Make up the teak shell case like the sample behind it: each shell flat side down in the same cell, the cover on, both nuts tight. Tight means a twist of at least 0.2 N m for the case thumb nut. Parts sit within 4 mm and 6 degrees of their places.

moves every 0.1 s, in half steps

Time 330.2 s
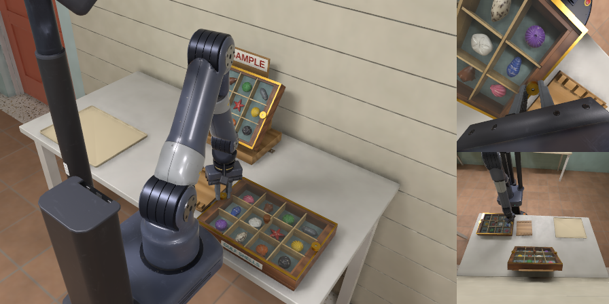C538 R502748508500600499405500470024e492608485

hold
R500500498500542500500
R500500498500578500500
R500500498500560500500
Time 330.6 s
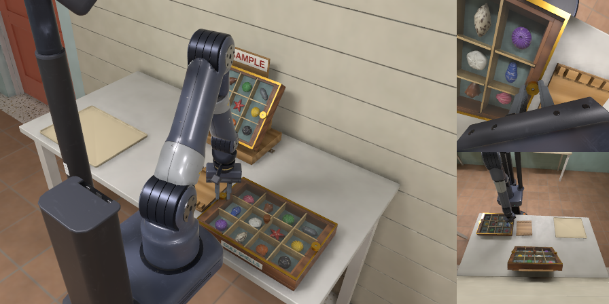C538 R502748508500600499400500503024e492608485

hold
hold
hold
R500500498500484500510
R500500498500462500509
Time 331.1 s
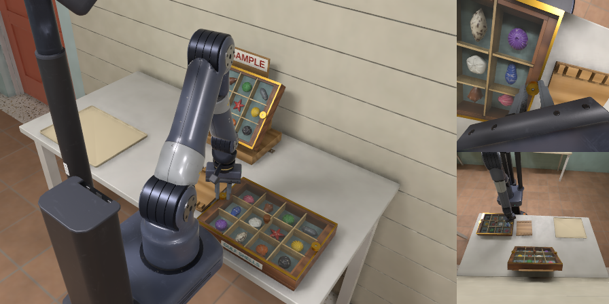C538 R502748508500600499400500503024e492608485

R500500498500436500500
R501498498500418500500
R501498498500410500500
R502498500500408500500
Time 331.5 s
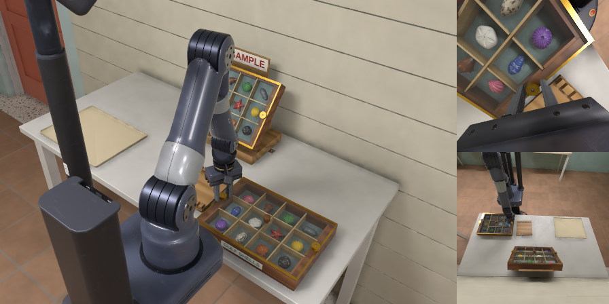C538 R502748508500600499414500449033e492608485

R500500500500410500500
R500500498500410500500
R500500498500408500500
R501498498500412500500
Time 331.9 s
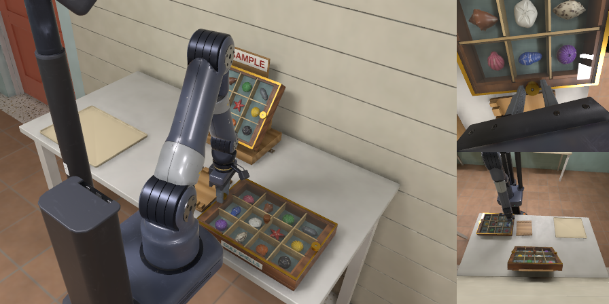C538 R502748508500600499457499410033e492608485

R500498500500428500500
R500498498500456500483
R500500498500514500500
R501500498500564500500
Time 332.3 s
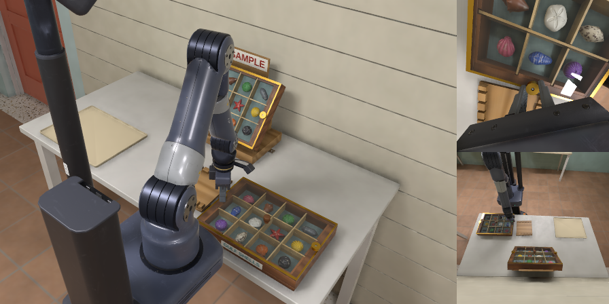C538 R502748508500600499492499400025e492608485

R501500498500556502500
hold
R501500498500508500500
hold
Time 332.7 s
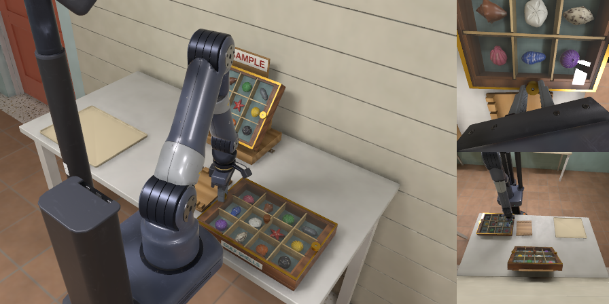C538 R502748508500600499469499405024e492608485

hold
R501500498500502500515
hold
hold
